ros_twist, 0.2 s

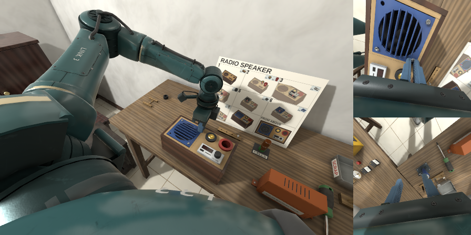R 334 -435 1063, 1 0 -100, 36 93 1, 49. L 428 181 915, 0 0 -100, 99 13 0, 7. Base. Head 37 45. Camera 94 49 1319, 56 43 -71, 61 -80 0

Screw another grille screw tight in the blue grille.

right_twist: {linear: {x: 0.000, y: 0.000, z: 0.000}, angular: {x: 0.00, y: 0.00, z: 0.00}}
right_gripper: {position: 0.049}
left_twist: {linear: {x: 0.000, y: 0.000, z: 0.000}, angular: {x: 0.00, y: 0.01, z: -0.13}}
left_gripper: {position: 0.000}
cmd_vel: {linear: {x: 0.000, y: 0.000}, angular: {z: 0.00}}
head: {pan: 0.00, tilt: 0.00}
